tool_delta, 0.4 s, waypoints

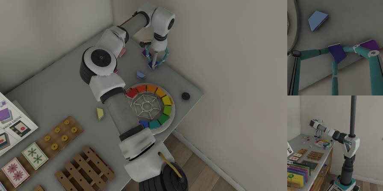R 117 793 608, 0 100 0, 25 0 97, 39, tips 0 -23 199, 27 15 200, -21 11 200. Base. Camera 818, 7 88 46, 100 -7 0

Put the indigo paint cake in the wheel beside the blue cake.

R505431452499499542485t500501500i493496498m504501499 B500500500
